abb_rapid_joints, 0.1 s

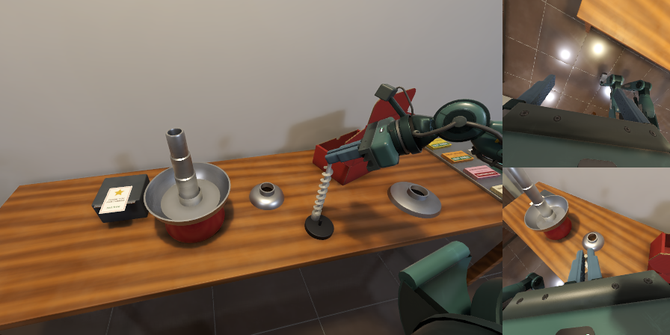R joints 116 110 -109 127 -76 50 -23, 397 -360 226, 64 45 -62, 58 -81 1, 7. L joints 45 87 -19 106 95 -115 19, 342 471 269, 0 0 -100, 0 -100 0, 110. Torso joints 335. Base. Head -24 39. Camera 108 -35 514, 71 -32 -63, -41 -91 0
T_ROB_R: MoveAbsJ [115.9,109.5,-109.1,126.6,-76.1,50.3,-22.8], vmax, fine, tool0;
T_ROB_R: g_MoveTo 6.9;
T_ROB_L: MoveAbsJ [45.0,87.2,-19.5,105.8,95.3,-115.1,18.6], vmax, fine, tool0;
T_ROB_L: g_MoveTo 110.0;
Set_torso [335.2];
Set_base [0.0,0.0,0.0];
Set_head [-24.1,38.9];

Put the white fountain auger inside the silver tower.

T_ROB_R: MoveAbsJ [116.3,109.1,-106.8,126.5,-75.2,52.2,-21.7], vmax, fine, tool0;
T_ROB_R: g_MoveTo 0.1;
Set_base [0.0,-0.1,0.0];
